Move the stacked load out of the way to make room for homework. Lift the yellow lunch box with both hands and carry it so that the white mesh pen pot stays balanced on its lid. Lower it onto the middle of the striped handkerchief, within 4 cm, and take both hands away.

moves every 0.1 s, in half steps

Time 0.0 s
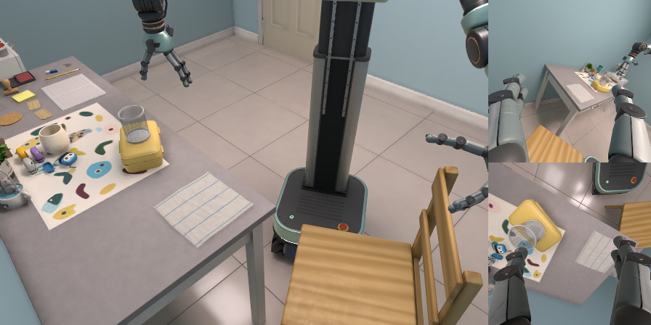C540 R435624504500600500595500469126t500425646i512574647m488574647e439549582 L594622387400508497494463593126t500575645i512426647m488426647e645592464

R501498504 L502498502t500499500i500501500m500501500
R501498504498502500500 Lt500491500i500509500m500509500
R500500502498504498500 L499496504t500488500i500512500m500512500
R498504500495508493500e498498498 Lt500489500i500511500m500511500
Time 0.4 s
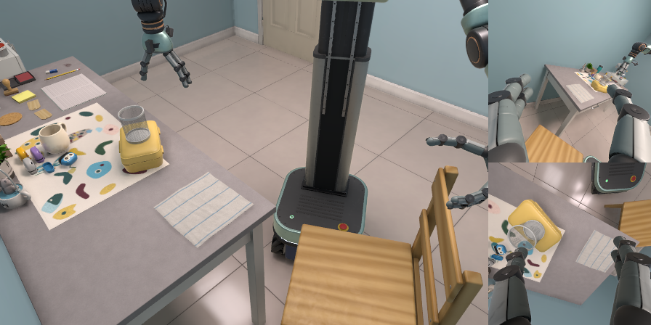C540 R435624504501600500595499468126t500425646i512574647m488574647e439549582 L594622387400508497494463593117t500568646i512434647m488434647e645592464

R497512494491514489500 Lt500491500i500511500m500511500
R493518491488520486500e500496500 L499496504500502498500t500493500i500511500m500511500
R494522485484524484500e500498500 L497496506t500494500i500511500m500511500
R494520483482526482500e498498500 L496494503500502498500t500494500i500511500m500511500
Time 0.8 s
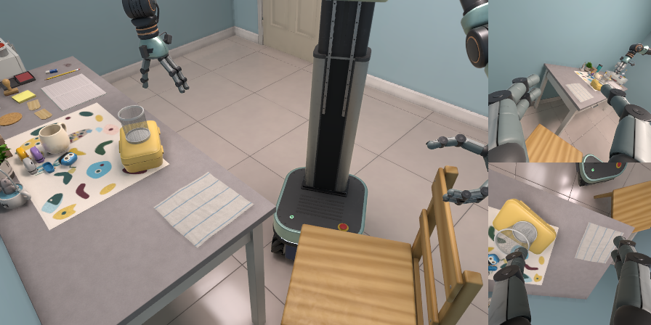C540 R433629500511599489588485454126t500425646i512574647m488574647e440549582 L593622387400509498495463593092t500557646i512448647m488448647e645592464

R497522479481528479500e501512504 L495496505500502498500t500494500i500511500m500511500
R499522480480528481500e501514504 L493494505500504498500t500493500i500511500m500511500
R498522482480528481500e501518504 L493496505502504498500t500492500i500511500m500511500
R501520480480528481500e505520509 L494492503502504498500t500491500i500512500m500512500
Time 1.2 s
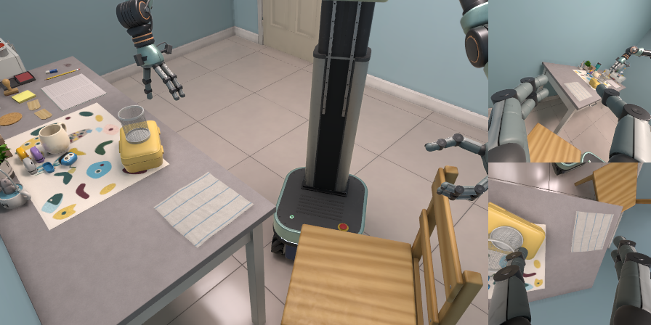C540 R433634495521594473574467442126t500425646i512574647m488574647e440552583 L592621388401510501497462592071t500549646i512461647m488461647e644591463

R501520480478528481500e503526506 L491494505501504496500t500491500i500512500m500512500
R503520480478526481500e507530511 L491494507501506496500t500491500i500512500m500512500
R504518482478526481500e507532509 L489492507501506496500t500491500i500513500m500513500
R504518482480526481500e510534513 L489492507503506496500t500489500i500513500m500513500
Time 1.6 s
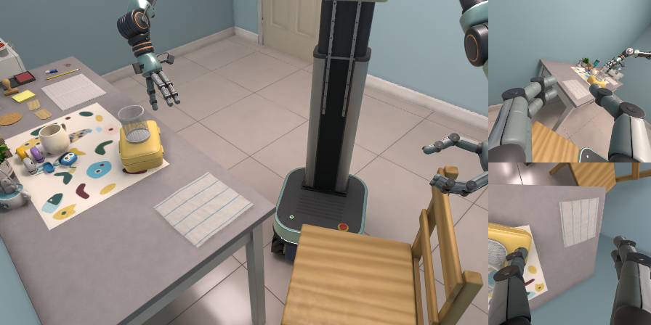C540 R433638490527585456556449435126t500425646i512574647m488574647e441557586 L590621388401513504499461592046t500538646i512475647m488475647e643590462

R504518482480526481500 L487490508503506494500t500488500i500513500m500513500
R506518483478528481500 L487490508503506494500t500487500i500506500m500506500
R506516483478528481500 L487490508503506494500t500487499i500505499m500505499
R506514485480528483500 L487490508501508494500t500487499
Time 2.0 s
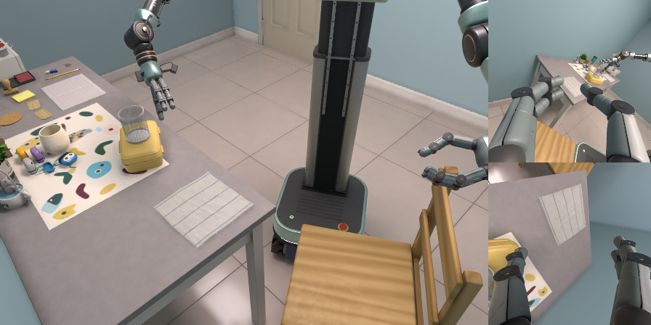C540 R434642485527574439535433435126t500425646i512574647m488574647e444564588 L587619389402517509501459591022t500523646i512484647m488484647e642590462

R506514485480528483500 L485490508501508494500t500496499i500505499m500505499
R506514485480528483500 L483490508503508494500t500491496i500510497m500510497
R506514487480530481500 L483490508503508494500t500499500i500501500m500501500
R506510487480530481500 L485490508503508492500t500492498i500504499m500504499
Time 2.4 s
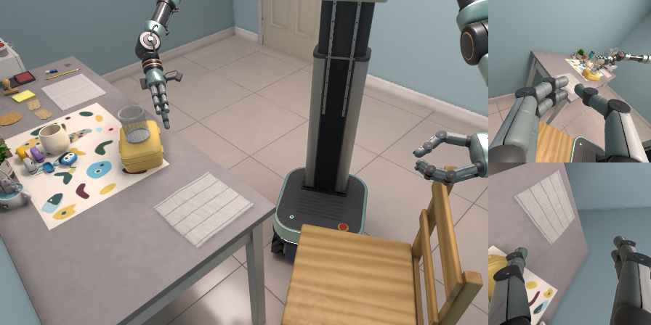C540 R434645481521562424513421440126t500425646i512574647m488574647e448572592 L583618391403521515505458591009t500516644i512490645m488490645e639588460

R506510487482530484500 L485490510503508492500t500501502i500495502m500495502
R506510487482530484500 L485488510501508494500t500499500i500499500m500499500
R508510487482530484500 L485488510501506494500t500502502i500496501m500496501
R506508489482530484500 L485490508503506494500
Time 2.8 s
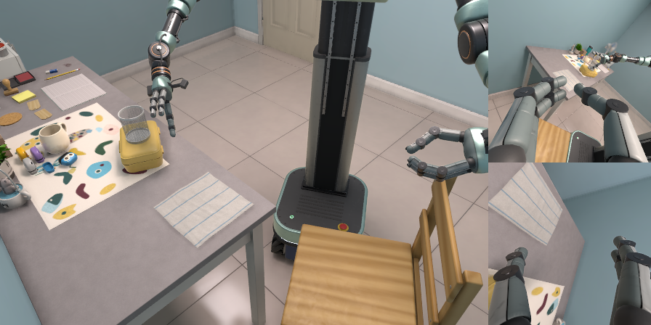C540 R435647478511549414491414450126t500425646i512574647m488574647e454581594 L579616392405525520507456590011t500515645i512487646m488487646e637587459

R504506488484530484500 L485492510503508492500
R504506488484530482500 L483488510503508492500
R504508486484532482500 L483488510501508492500
R502508488486532482500 L485490510503506494500
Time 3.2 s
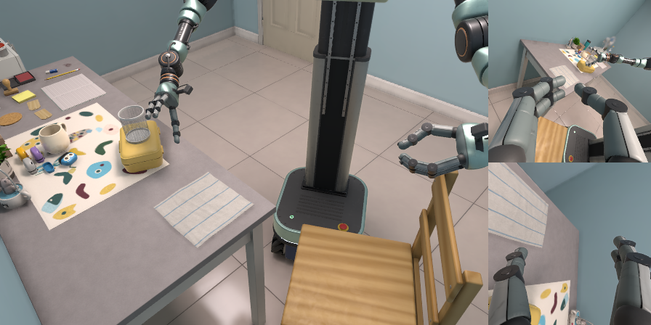C540 R435649475497539408471412464126t500425646i512574647m488574647e461590596 L576614394408530526510454588013t500516646i512486646m488486646e634585458

R502506488486532482500 L485490510503506494500
R502504488486532482500 L485488510501506492500
R504506486488532482500 L485486510501508492500
R502506486488532482500 L484488512503508492500
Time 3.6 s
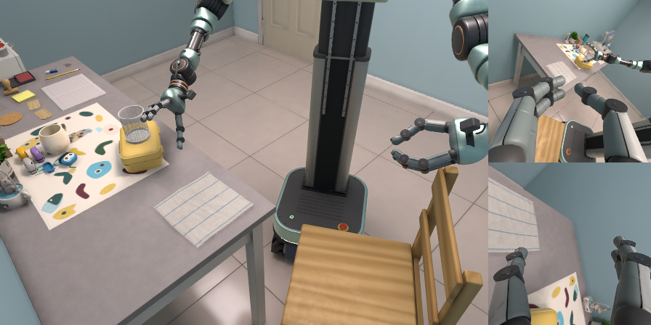C540 R435651471480532407453414480126t500425646i512574647m488574647e469599595 L572613395411534530512452587013t500516646i512486646m488486646e631584457

R502506486490532481500 L482490512503506494500
R502506486491532479500 L482490512501506492500
R502506486493530477500 L484488512501506492500
R502506484493530477500 L484486512503508492500
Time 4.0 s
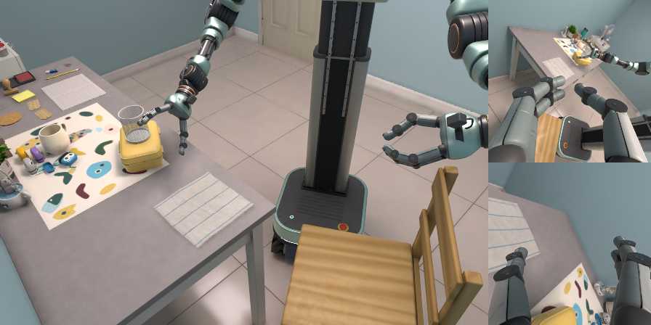C540 R434652468467531411439421496126t500425646i512574647m488574647e477607592 L569611397414538534513451586013t500516646i512486646m488486646e628583456

R504508482495530477500 L482488512503508494500
R505508480495530477500 L482488512501506492500
R505508476495530475500 L482488512501506492500
R507506477497528473500 L486490512503506492500
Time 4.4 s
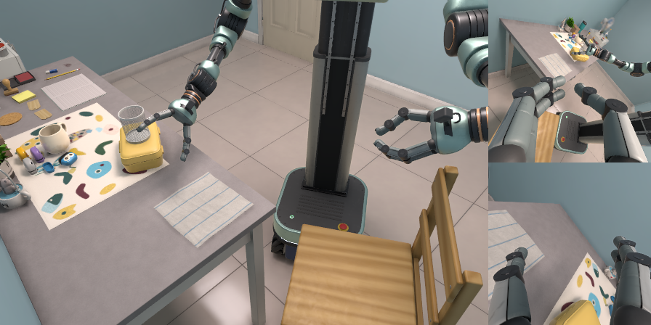C540 R434654464454534418428432512126t500425646i512574647m488574647e485614585 L565610399418542539514449585013t500516646i512486646m488486646e624581455

R509506475498528471500 L486488512503506494500
R510506473500528472500 L486490512501504494500
R512506469500526472500 L486488512501504494500
R514504468502524472500 L489492511501504494500
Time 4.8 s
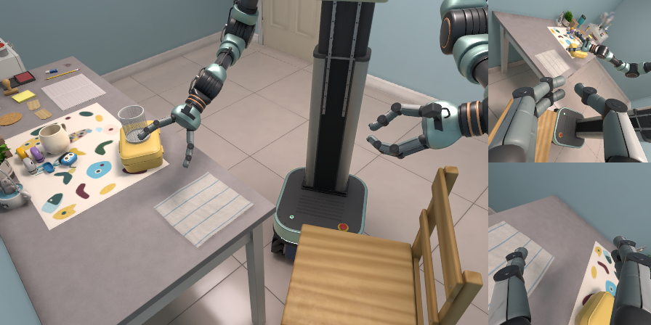C540 R436656457446545428419450529126t500425646i512574647m488574647e492619576 L562608401422545543515447583013t500516646i512486646m488486646e622580455

R514504468502524470500 L489490509501504494500
R515500466504524468500 L489492511501504496500
R515500464506522469500 L491492511501504496500
R517496464506520469500 L492492511501504496500
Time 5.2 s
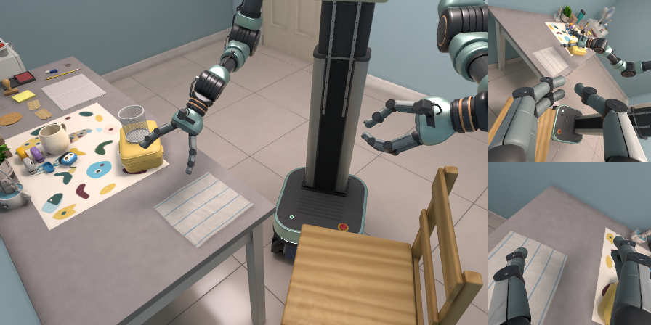C540 R439657450447559439415467542126t500425646i512574647m488574647e496621563 L559607402424547545515446583013t500516646i512486646m488486646e619578455

R519492464508520467500 L495492509
R516488468510520467500 L495494507500502498500
R514484470512520469500 L495496507502502498500
R513482476512518473500 L495494505500502498500
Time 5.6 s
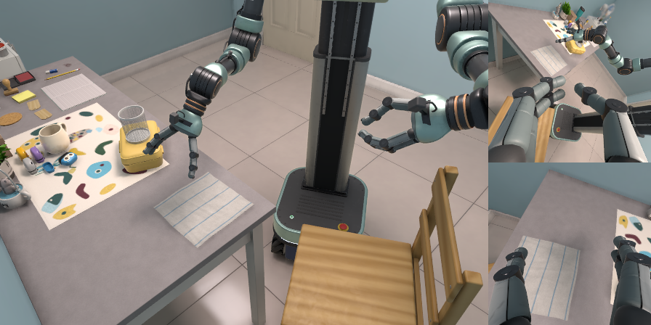C540 R443656443454574451416483552126t500425646i512574647m488574647e496619549 L558606403426548547515445582013t500516646i512486646m488486646e618578454

R511482481511516477500 L497494506500502498500
R508484487508512483500
R505488493506508489500 L499496508
R502492498
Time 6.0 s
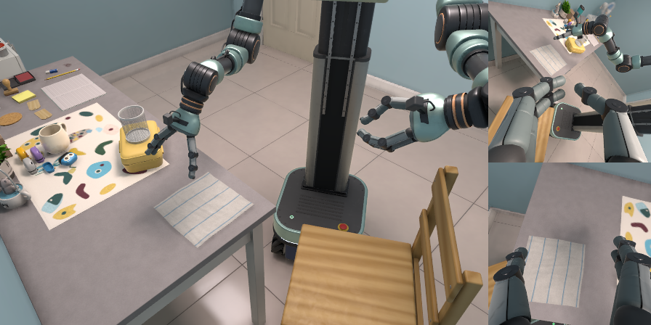C540 R444653441459581458419489558126t500425646i512574647m488574647e495617540 L558606403427549547516445582013t500516646i512486646m488486646e617577454

L501498506
hold
hold
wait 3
R501496504 L503494506
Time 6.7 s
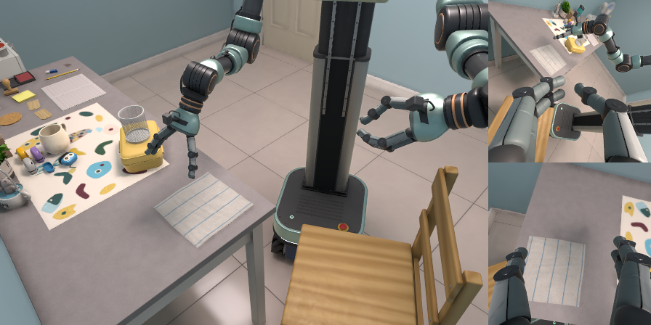C540 R444653441459581458419489557126t500425646i512574647m488574647e494617540 L558606404427549547516445582013t500516646i512486646m488486646e617577454

L503494508
hold
hold
hold
R500502502 L501500504
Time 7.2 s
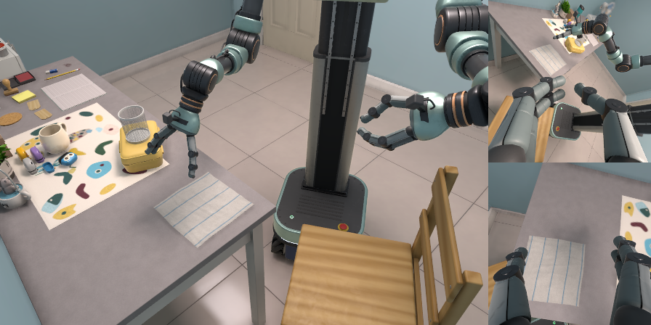C540 R444653441459581458419489557126t500425646i512574647m488574647e494617540 L558605404427549547516445582013t500516646i512486646m488486646e618578455

R500510502e499510496 L501510504e498504498
R501522504e499524496 L501524504e498520498
R502536502e499538496 L501536504e498532498
R502548502e501542496 L502546502e498536498
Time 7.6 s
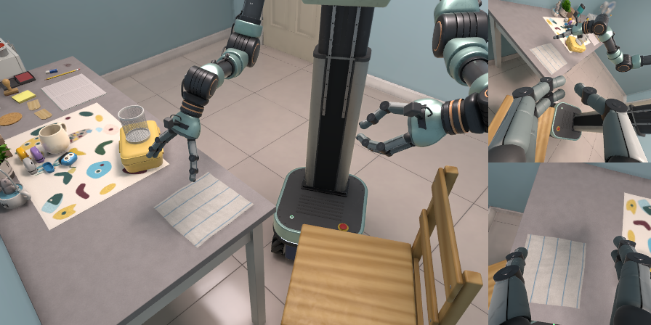C540 R444658441459581458419489557126t500425646i512574647m488574647e494621540 L558610404427549547516445582013t500516646i512486646m488486646e618583455

R500552500e501542494 L502552502e496536497
R502548502e501542496 L501548504e498538498
R502540500500500500500e499540494 L499540504e498536498
R502540502e499542496 L501540504e498538498
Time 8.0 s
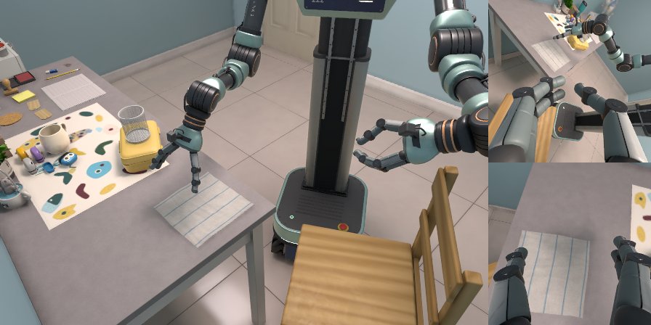C540 R444667441459581458419489557126t500425646i512574647m488574647e495630540 L558619404427549547516445582013t500516646i512486646m488486646e618591455

R500540502e499542496 L501540504e498538498
R500540502e499542496 L501540504e498538498
R500538502e499542496 L501538504e498536498
R502538502e499542496 L501538504e498536498
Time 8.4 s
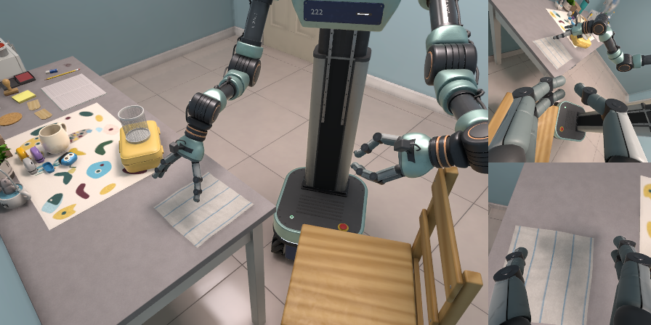C540 R444677441459581459419489557126t500425646i512574647m488574647e495639540 L558629404427549547516445582013t500516646i512486646m488486646e618600455

R502542502e499542496 L501542504e498538498
R502540502e499542496 L501540504e498536498
R500538502e499542496 L502538502e498536498
R500530502e497542496 L502528502e499538496
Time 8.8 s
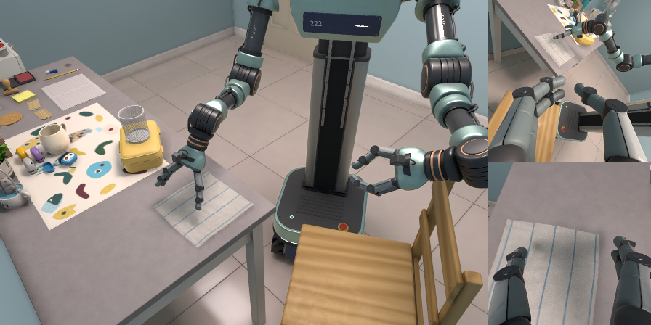C540 R444684441459581458419489557126t500425646i512574647m488574647e495648540 L558637404427549547516445582013t500516646i512486646m488486646e618609455

R500516502e497528496 L501516504e498524498
hold
hold
L501498504
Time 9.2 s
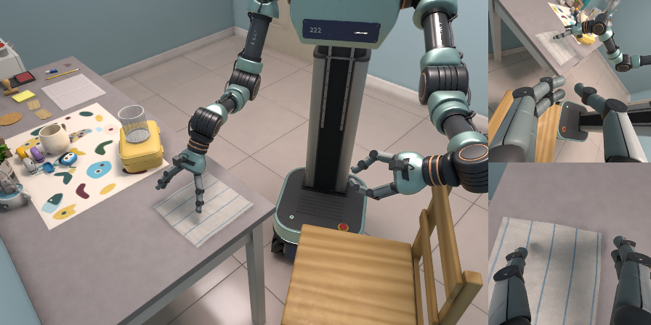C540 R444687441459581458419489557126t500425646i512574647m488574647e494651540 L558640404427549547516445582013t500516646i512486646m488486646e618613455

hold
R502500500
R502502500
R502508500
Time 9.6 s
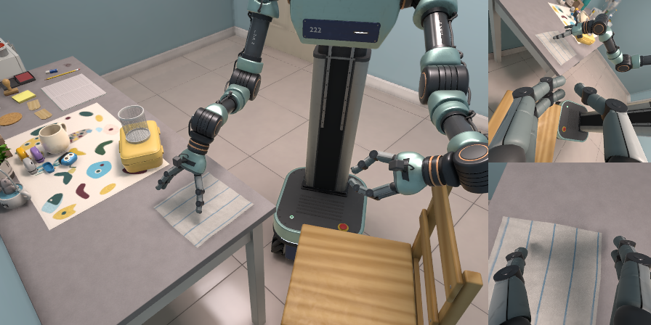C540 R444688441459581458419489557126t500425646i512574647m488574647e494651540 L558640404427549547516445582013t500516646i512486646m488486646e618613455

R502516500
R502526500
R500530500
R500530502
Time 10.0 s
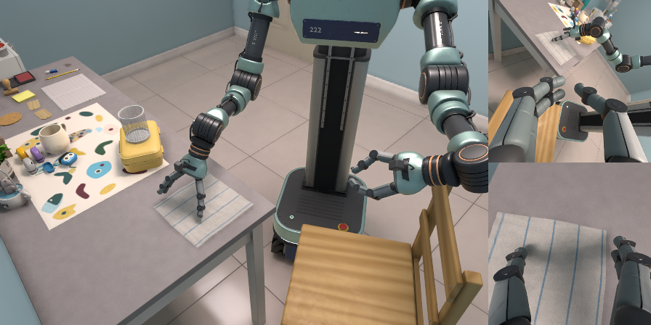C540 R444692441459581459419489557126t500425646i512574647m488574647e495652540 L558640404427549547516445582013t500516646i512486646m488486646e618613455

R500524502
R502518502
R502514502
R502514502
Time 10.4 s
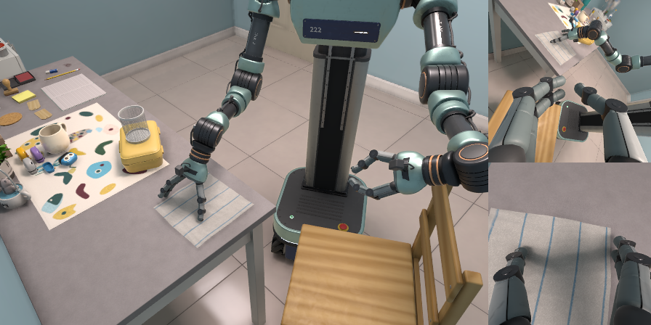C540 R444696440459581458419489558126t500425646i512574647m488574647e495652540 L558640404427549547516445582013t500516646i512486646m488486646e618613455

R500514502502500500500
hold
hold
R502512502
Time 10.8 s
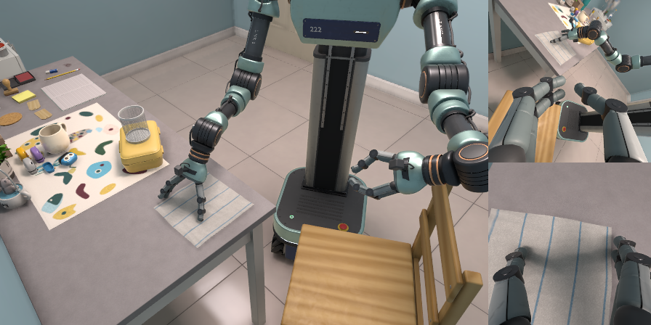C540 R444696440461581456419492557126t500425645i512574647m488574647e495652540 L558640404427549547516445582013t500516646i512486646m488486646e618612455

hold
R502510500
R502508498
R501506490
R500506484
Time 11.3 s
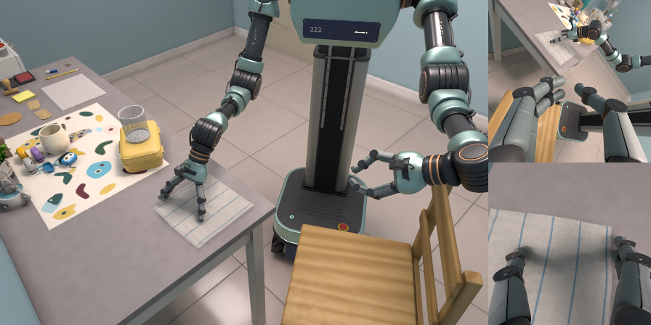C540 R444696439461581456419492557126t500425645i512574647m488574647e495651539 L558640404427549547516445582013t500516646i512486646m488486646e618612455

R499506474
R500504466
R499504458
R499504447t500502501
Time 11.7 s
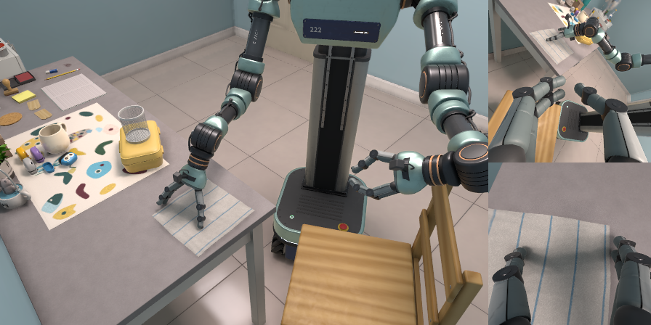C540 R444696432461581457419491557126t500423645i512574647m488574647e496649532 L558640404427549547516445582013t500516646i512486646m488486646e618613455

R498506441
R498506437t500503501
R500504439
R499504445t500504502
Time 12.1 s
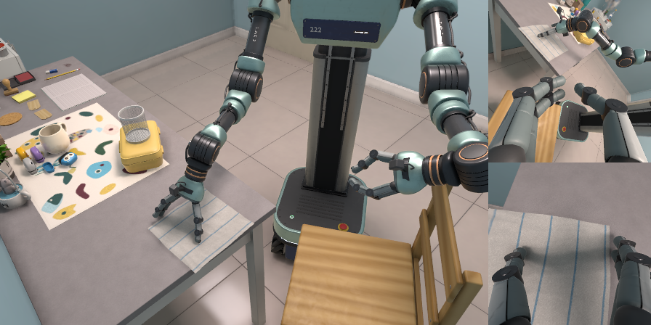C540 R443696420461581457419491557126t500424645i512574647m488574647e495641519 L558640404427549547516445582013t500516646i512486646m488486646e618613455

R499506449
R500506456
R500504466
R501504476t500504501
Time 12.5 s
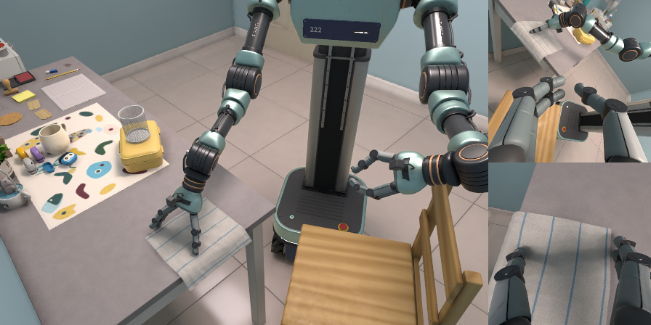C540 R443696410461581457419491557126t500425646i512574647m488574647e494632508 L558640404427549547516445582013t500516646i512486646m488486646e618613455

R500504482
R502504488
R501506494
R500504500t500502501
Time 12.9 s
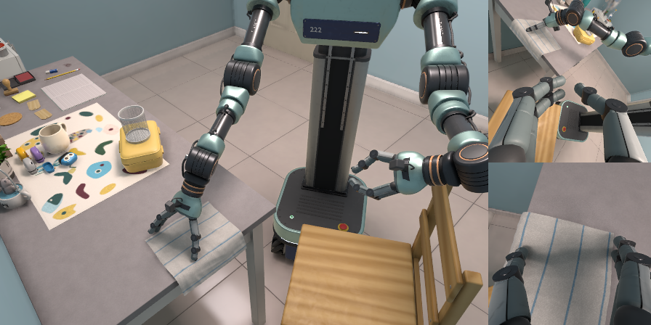C540 R443696407461581457419491557126t500426646i512574647m488574647e493626503 L558640404427549547516445582013t500516646i512486646m488486646e618613455

hold
Rt500501501
hold
hold
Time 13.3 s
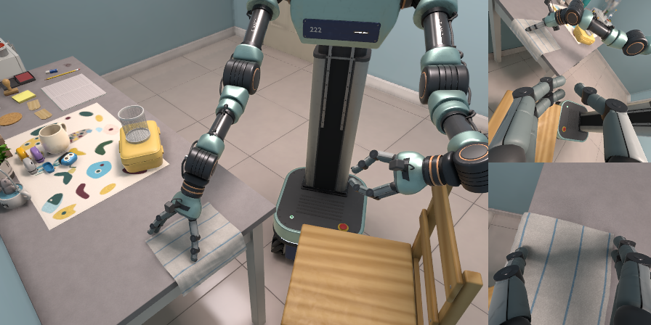C540 R443696406461581457419491557126t500426646i512574647m488574647e493625503 L558640404427549547516445582013t500516646i512486646m488486646e618613455

hold
hold
hold
Rt500501500
